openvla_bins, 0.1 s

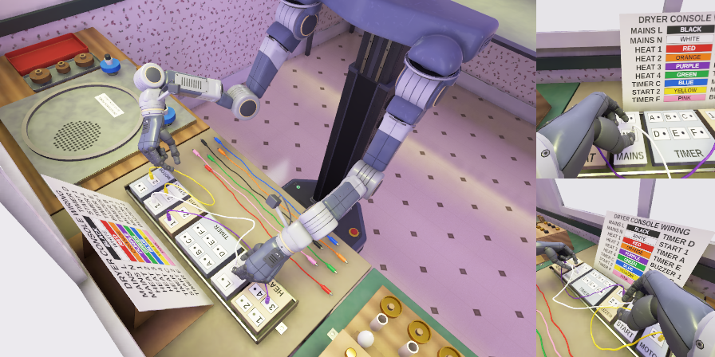R -260 -40 965, 45 73 51, -44 68 -59, 4, tips 15 34 123, 16 62 125, 6 43 73, -10 40 65, -21 39 59. L -70 213 883, -56 28 78, 51 -63 59, 12, tips 15 -28 124, 15 -66 125, 6 -44 73, -10 -40 66, -21 -39 59. Base. Camera 920, 7 -62 -78

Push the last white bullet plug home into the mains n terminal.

114 128 128 128 133 137 26 128 128 128 128 128 128 128 128 128 128 128 128 128 128 128 134 122 121 124 133 126 28 128 128 128 128 128 128 128 128 128 128 128 128 128 128 128 128 128 128
